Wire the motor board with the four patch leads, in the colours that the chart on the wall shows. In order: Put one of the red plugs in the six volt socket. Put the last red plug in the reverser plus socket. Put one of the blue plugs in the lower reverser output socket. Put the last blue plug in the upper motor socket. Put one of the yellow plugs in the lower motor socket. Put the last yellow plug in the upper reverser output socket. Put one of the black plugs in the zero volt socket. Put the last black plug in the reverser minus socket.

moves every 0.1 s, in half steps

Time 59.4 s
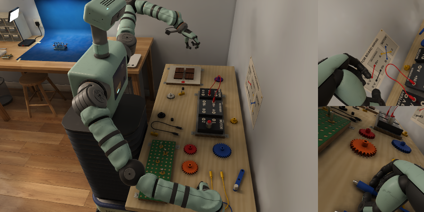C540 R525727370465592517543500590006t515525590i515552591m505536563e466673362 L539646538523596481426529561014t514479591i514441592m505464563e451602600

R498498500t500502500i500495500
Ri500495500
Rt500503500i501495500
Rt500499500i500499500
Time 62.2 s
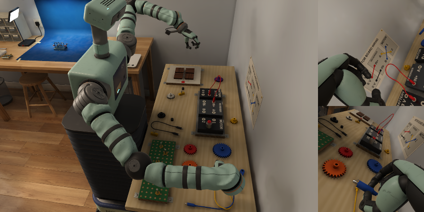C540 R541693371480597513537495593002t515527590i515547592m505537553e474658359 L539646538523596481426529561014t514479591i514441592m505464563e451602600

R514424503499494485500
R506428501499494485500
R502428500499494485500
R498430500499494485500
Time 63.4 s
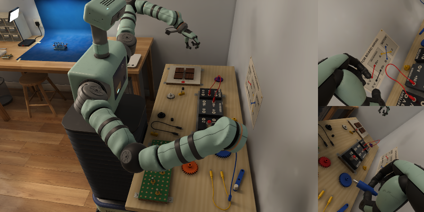C540 R544647371511599508522490597002t515527590i515547592m505537553e473639353 L539646538523596481426529561014t514479591i514441592m505464563e451602600

R496434499499494485500
R498446502498496487500
R496460501500496492500
R496476499
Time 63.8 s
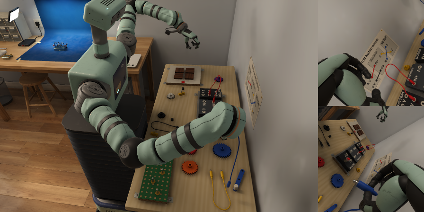C540 R544636371520598507517489598002t515527590i515547592m505537553e474633353 L539646539523596481426529561014t514479591i514441592m505464563e451602600

hold
hold
hold
hold
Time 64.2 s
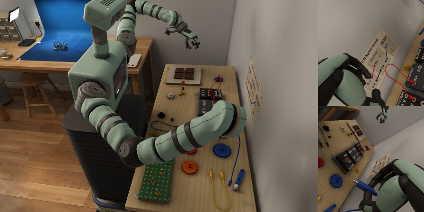C540 R544635371520598508517489598002t515527590i515547592m505537553e474633353 L539646538523596481426529561014t514479591i514441592m505464563e451602600

hold
R496498499
hold
R498498500
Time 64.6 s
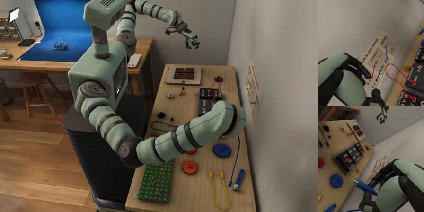C540 R543635371520598508517489598002t515527590i515547592m505537553e474633353 L539646538523596481426529561014t514479591i514441592m505464563e451602600

hold
hold
hold
hold
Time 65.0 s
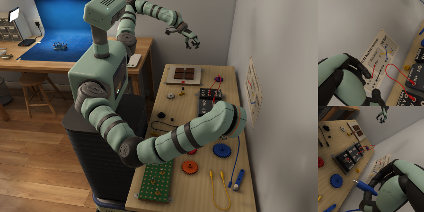C540 R544635371520598508517489598002t515527590i515547592m505537553e474633353 L539646538523596481426529561014t514479591i514441592m505464563e451602600

hold
R489496522499500496500
R482496547499498494500
R473498572498496491500t501506498i501494497
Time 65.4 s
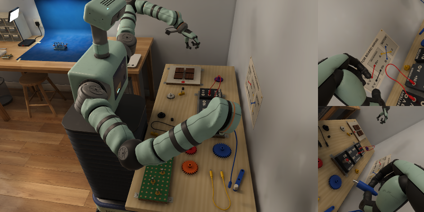C540 R543635374522597507516489598002t515527590i515547592m505537553e472635352 L539646538523596481426529561014t514479591i514441592m505464563e451602600

R467498593498494487500t501507497i501493496e494544501
R465498603501494486500t501508497i502492496
R464498605500494488500t501509496i502491495
R464498605500494488500t501510495
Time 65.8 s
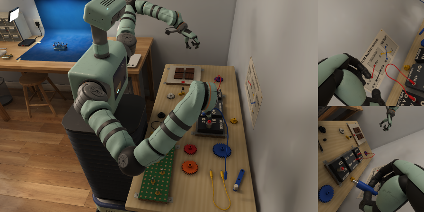C540 R535635397531595506511490599002t515528590i516547592m505537553e471643353 L539646539523596481426529561014t514479591i514441592m505464563e451602600

R465498603500494488500t501511495i501490494e518528520
R463500603498494487500e525524526
R465498603498494487500e529518528
R464498605500494488500t502510495e534512533
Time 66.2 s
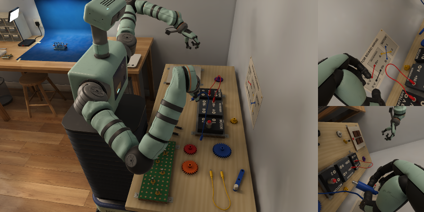C540 R528635420540591506506491599001t514528590i517547592m505537553e476647358 L539646539523596481426529561014t514479591i514441592m505464563e451602600

R464498605501494486500e537510538
R463498603501492486500e542506545
R463496603500492488500e545498550
R464498605500494488500e548494557
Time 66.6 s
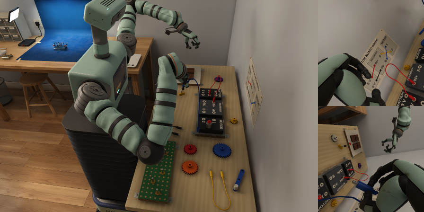C540 R521635443549587507501491600001t515528590i517547592m505537553e485648367 L539646539523596481426529561014t514479591i514441592m505464563e451603600

R465498603499494485500e548490565
R463498603499494485500e547488571
R463496603501494486500e544484576
R465498603500494488500e542482584
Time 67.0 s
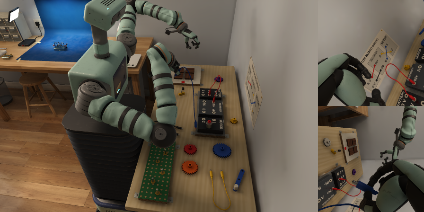C540 R514635466557581508496493600001t515528590i517547592m505537553e496644382 L539646539523596481426529561014t514479591i514441592m505464563e451602600

R463500603498494487500e537482589
R464502599499494485500e530486592
R467508593501494486500e521494588
R469520581501494486500e511510578
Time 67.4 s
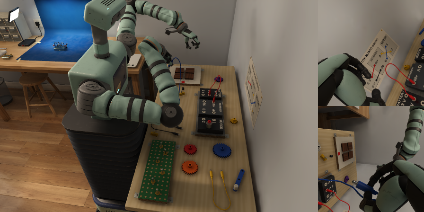C540 R508636488565576510492494599001t515528590i517547592m505537553e502640401 L539646539522596481426529561014t514479591i514441592m505464563e451603600

R473530570499494485500e502522568
R478544557498494487500e498528549
R483558543498494487500e497524524
R492570527498494487500t503510495i501489493e496530501
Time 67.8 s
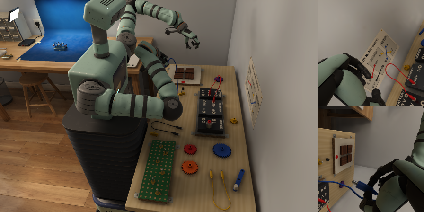C540 R504646501572569511487497599001t515528590i517547592m505537553e503644412 L539646539523596481426529561014t514479591i514441592m505464563e451602600

R502578511500494488500e489546485
R517582497500496490500
R531580488500496492500i502490494
R542574482499496494500t501509496i502491495
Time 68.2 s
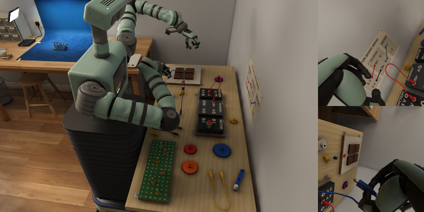C540 R508664502576563514484498599001t516528590i516547592m505537553e499656406 L539646539523596481426529561014t514479591i514441592m505464563e451602600

R553568478499498496500t501508497i502492496m500501499
R566562475t501505498i500495497
R575556470500500498500t500504499
R582550470t500506498i499494496
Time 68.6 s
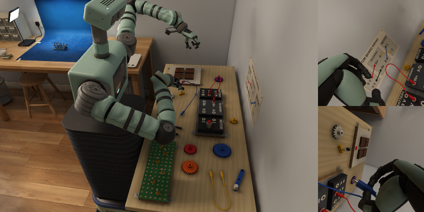C540 R520678498578562514483499598002t516528590i517547592m505538552e494662396 L539646539523596481426529561014t514479591i514441592m505464563e451602600

R584548468t500507497i500493496
R582548470t501509496i501492495
R575546470t501510495i502491495
R569546473t501511495
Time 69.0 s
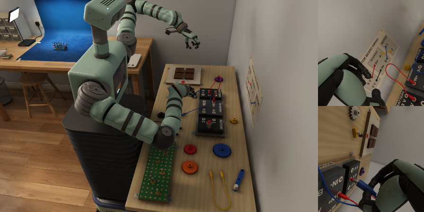C540 R541691490578561514483499598002t516528590i516547592m505538552e493662391 L539646539523596481426529561014t514479591i514441592m505464563e451602600

R560548477i502490494
R549548481
R538546485
R520536490
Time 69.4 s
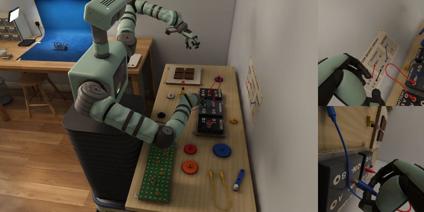C540 R553702486578561514482499598002t516528590i516547592m505538552e494662392 L539646539523596481426529561014t514479591i514441592m505464563e451602600

R505526495t501509496i501491495
R496512499t501505498i501494497
Rt501504498i501495498
hold
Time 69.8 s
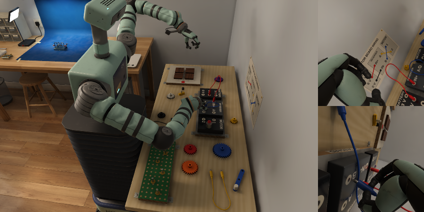C540 R554706486578561514483499598002t516528591i515547592m505538552e493664393 L539646539523596481426529561014t514479591i514441592m505464563e451602600

Rt500505498
hold
hold
R498496498
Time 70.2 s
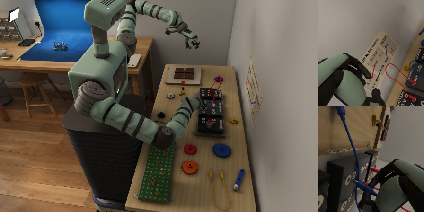C540 R554706486578561514483499598003t516527591i515547592m505538552e493664393 L539646539523596481426529561014t514479591i514441592m505464563e451602600

hold
R498496498
R498496498
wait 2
R498502500496496499500
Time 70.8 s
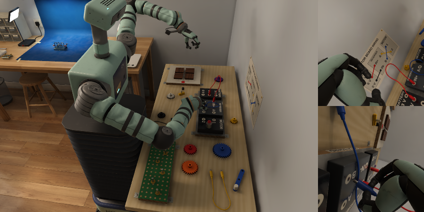C540 R554706486578561514482500598003t516527591i515547592m505538552e493663393 L539646539523596481426529561014t514479591i514441592m505464563e451602600

R498506498492494498500
R498506498494496499500
R498506498
R496504499
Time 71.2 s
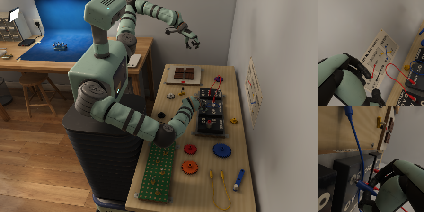C540 R554708486578561514480503598003t516527591i515547592m505538552e494661394 L539646539523596481426529561014t514479591i514441592m505464563e451602600

R494502499
R492502498i501494497
R489500496t500507497i501493496
R489500494t501508496i502492495
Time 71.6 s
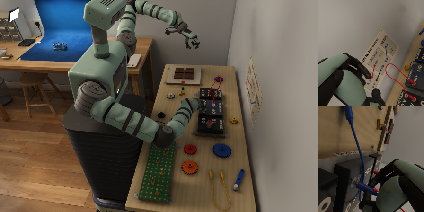C540 R553708486578561514480503598002t515528590i515547592m505538552e494662393 L539646539523596481426529561014t514479591i514441592m505464563e451602600

R493500494t501509496
R495500495t501510495i502491494
Rt501511495i501489493
hold
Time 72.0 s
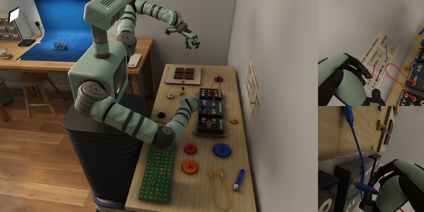C540 R552708485578561514480503598002t515528590i517547592m505538552e493663392 L539646539523596481426529561014t514479591i514441592m505464563e451602600

hold
hold
hold
R497502493t502512494i501486491m500500501
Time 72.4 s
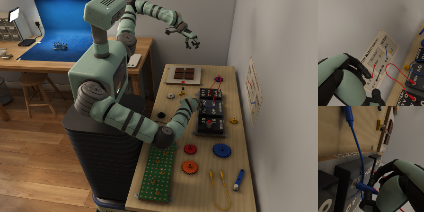C540 R552708485578561515480503598002t515528590i517547592m505538552e493663392 L539646539523596481426529561014t514479591i514441592m505464563e451602600

R497506493t503519489i503481485
R498510491t504521488i504480484
R500516490t504521487i504479483
R500524488i505479484
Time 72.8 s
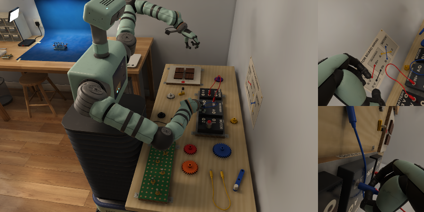C540 R552710485578561515479502598001t514530589i515548592m505538553e493664392 L539646539523596481426529561014t514479591i514441592m505464563e451602600

R501528486
hold
hold
R502512492
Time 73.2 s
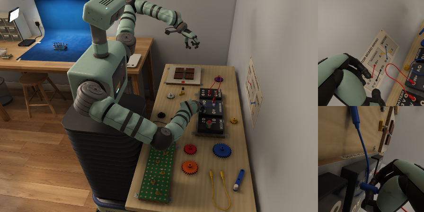C540 R552711485578561515479502598000t513531588i515548593m505539552e492664392 L539646539523596481426529561014t514479591i514441592m505464563e452602600

R501506494
R501504494
hold
hold
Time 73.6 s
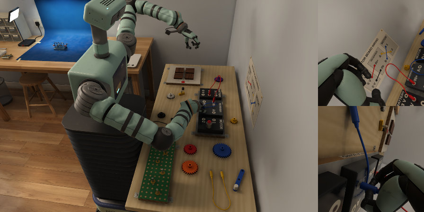C540 R552711485578561515479502598000t514531588i515548593m505538553e493664392 L539646539523596481426529561014t514479591i514441592m505464563e452602600

hold
R501502496t502510495i503487493
R500498500t499500500i500499500
R500496500t500499500i500501500
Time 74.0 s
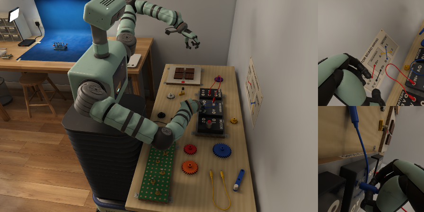C540 R552710485578561514480503598002t514529589i515549593m505538553e493664392 L539646539523596481426529561014t514479591i514441592m505464563e451602600

Rt500499500i500501500
R498494500t500498499i500501499
R496492499t500498500i500502500
R494490501t500494501i499506499m500499503
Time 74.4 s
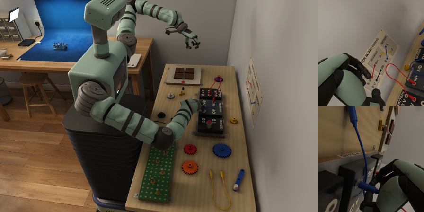C540 R552710485578561514480503598005t514527589i515551593m505538553e493664392 L539646539523596481426529561014t514479591i514441592m505464563e451602600

R494490501m500500505
Ri500503499m500500505
Rt501500501m500500505
Rt501502501m500499504
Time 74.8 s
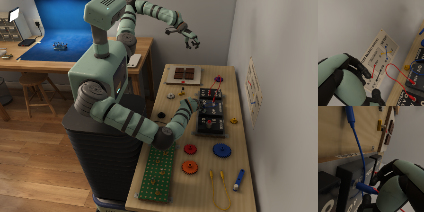C540 R552709485578561514480503598011t514523590i515555592m505538559e493663392 L539646539523596481426529561014t514479591i514441592m505464563e451602600

Ri500499500m500499504
Rt500502500i500497500
Rt500504500i500495500
Ri500495500
Ri501495500
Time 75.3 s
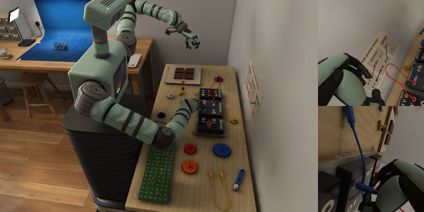C540 R552709485578561514480503598006t514526591i515552592m505537562e493663392 L539646539523596481426529561014t514479591i514441592m505464563e451602600

Rt500497500i501494500
Ri501494500
Rt500500499i500498499
R500500498t500504498i500497497m500500499
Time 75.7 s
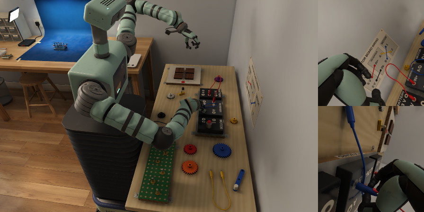C540 R552709485578561514480503598005t514524591i516547592m505537562e493663392 L539646539523596481426529561014t514479591i514441592m505464563e451602600

Rt501507497i501496496m500500497
Rt501507498
Ri501495498m500500497
R496498499m500500497
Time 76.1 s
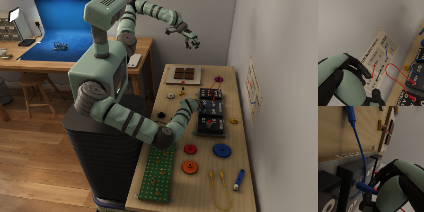C540 R552709485578561514480503598003t515527590i516547591m505537559e493663393 L539646539523596481426529561014t514479591i514441592m505464563e451602600

hold
Ri501494497m500500497
Rt501508496i501492495
R498498498t502516491i503485490m500500498
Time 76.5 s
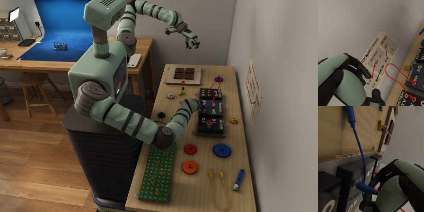C540 R552709485578561514480503598002t514527590i516547591m505537556e493663393 L539646539523596481426529561014t514479591i514441592m505464563e451602600

R501500496t503524485i505479483m500500498
R501504494508500502500t504524484i506478482
R500512490516500503500t504524485i506477481m500501498
R500516488520500504500
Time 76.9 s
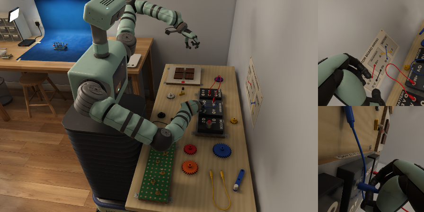C540 R552710485577561520479495598000t513530588i515547591m506537554e492665391 L539646539523596481426529561014t514479591i514441592m505464563e451602600

R500522488522500504500t505523485
R502526488522500504500
R502528488520500504500
R502528490511500504500
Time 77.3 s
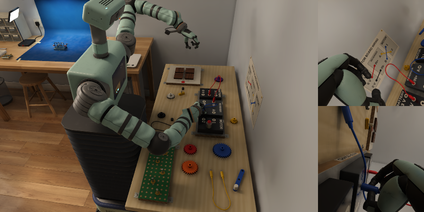C540 R552712484575560529480479596000t510531588i515548592m506539552e490668390 L539646539523596481426529561014t514479591i514441592m505464563e452602600

R502522492502500502500
R499510496490500498500i507475479
R496502497482500496500
R497502495486500497500
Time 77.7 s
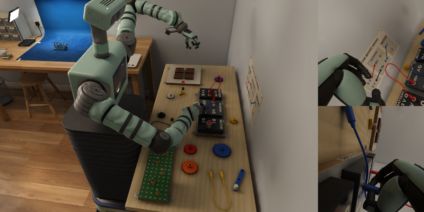C540 R553712485575561525480485597000t511531588i515548592m506538552e490667390 L539646539523596481426529561014t514479591i514441592m505464563e452602600

hold
hold
R496500497t505517490i505480485
R498498502t502506497i502492496
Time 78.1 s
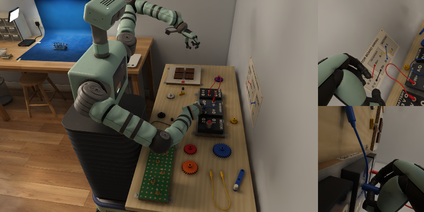C540 R553712485575561524480487597000t511531588i515548592m506538553e491667390 L539646539523596481426529561014t514479591i514441592m505464563e451602600

R498496502t500499500i500500501
Rt500499500i500501500
R496492499t500499500i499501500
R494488501t500498500i499502499
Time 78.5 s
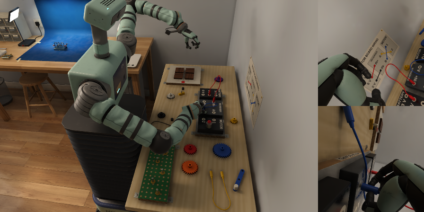C540 R552711485575561524479487597003t511528589i515550593m506538553e491666390 L539646539523596481426529561014t514479591i514441592m505464563e451602600

R494484501t500495501i499506498m500500501
R494484501t502494502i499506498m500499504
Rt503495501i500504499m500500505
Rt503499501i500501500m500500505
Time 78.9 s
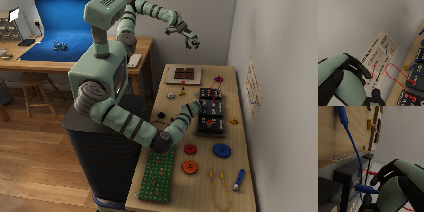C540 R552709485575561524479487597011t513523590i514556592m506537557e491666390 L539646539523596481426529561014t514479591i514441592m505464563e451602600

Rt502501500m500500505
Ri500499500m500499504
R496496497t500498500i500503500m500499503
R489490496
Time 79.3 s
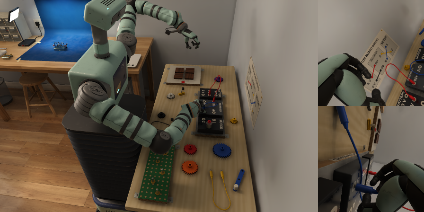C540 R551709485575561524479487597011t514523590i515556592m506537561e491666390 L539646539523596481426529561014t514479591i514441592m505464563e451602600

R479482494
R469470490
R466460487
R466456489
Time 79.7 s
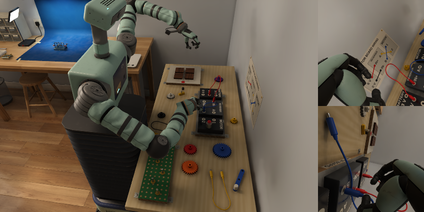C540 R545702483575561524480487597013t514521590i515558592m506536562e488667385 L539646539523596481426529561014t514479591i514441592m505464563e451602600

R469458490
R481472494
hold
hold
hold
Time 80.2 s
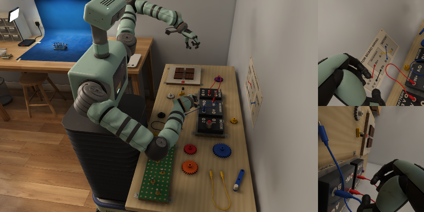C540 R542697482575561524479487597013t514521590i515558592m506536562e488666382 L539646539523596481426529561014t514479591i514441592m505464563e451602600

hold
Rt500497504i499503505m499500504
Rt500489511i500513512m499504520
Rt500478514i501524513m499520536
Rt501474510i505525508m500546538
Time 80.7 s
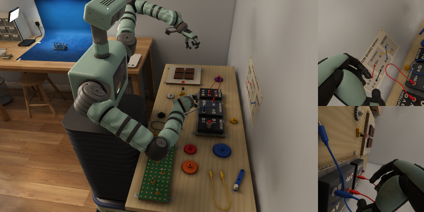C540 R542697482575561524479487597031t514512600i514571603m505539581e488666382 L539646539523596481426529561014t514479591i514441592m505464563e451602600

Rt499479503i505517501m499546524
Ri505508499m502536508
Rt498494498m501518500
Rt499497499m501508500
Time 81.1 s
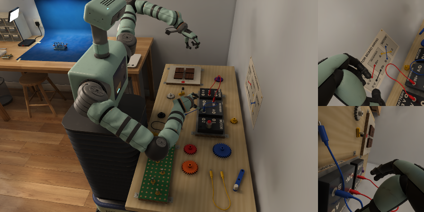C540 R542697482575561524479487597081t513491604i520589604m505587605e488666382 L539646539523596481426529561014t514479591i514441592m505464563e451602600

hold
hold
R500496500496500509500t500511501i500495501m500493500
R502496500492500521500t500517501i500489501m500488500
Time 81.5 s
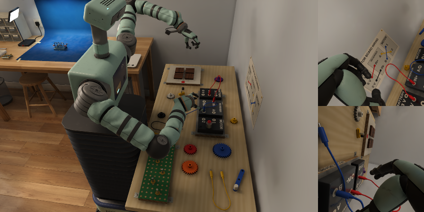C540 R542697482572565523480488597079t513494604i520586605m505587605e489663382 L539646539523596481426529561014t514479591i514441592m505464563e451602600

R502496500491498525500t500516501i500488501m500488500
R502496500491498525500t500513500m500488500e532436515
R502496500491498525500t500513500i500492499m500488500
R502496498491498525500t500513500i500491499m500488500
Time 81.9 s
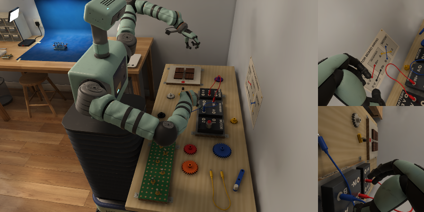C540 R543698483558579519481491598048t513512604i520573606m505571605e496650386 L539646539523596481426529561014t514479591i514441592m505464563e451602600

R504496499490498527500t500513500i500490500m500488500
R504496501490498527500t500509500i500488500m500488500
R502496500491500525500t500502500i500488500m500489500
R502496500493500525500t500502500i500492500m500495500
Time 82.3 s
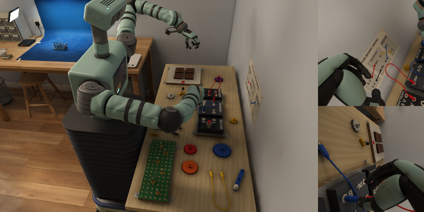C540 R544698483544589514481494598026t513521604i520561606m505559605e500639391 L539646539523596481426529561014t514479591i514441592m505464563e451602600

R502498500493498525500t500502500i500494500m500496500
R500498502493498525500t500504499i500498499m500498499
R502498500491498525500t502519494i499491497m500490496
R502496500491498525500t500503499i500497499m500498499
